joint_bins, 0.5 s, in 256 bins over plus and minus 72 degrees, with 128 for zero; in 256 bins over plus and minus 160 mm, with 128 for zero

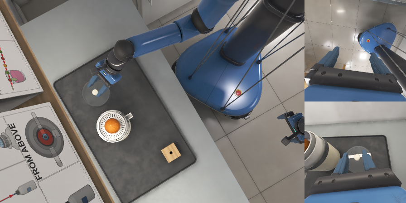R joints 35 1 106 16 -61 160, 534 -471 117, 72 -22 -66, -29 -96 -1, 42. L joints 17 -25 131 0 -104 131, 274 273 56, 3 1 -100, -54 -84 -2, 94. Torso joints 787. Base. Camera 577 -200 1354, -9 -5 -99, -51 86 1

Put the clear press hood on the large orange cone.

128 129 121 129 134 126 113 128 128 128 128 128 128 255 128 128 128 128
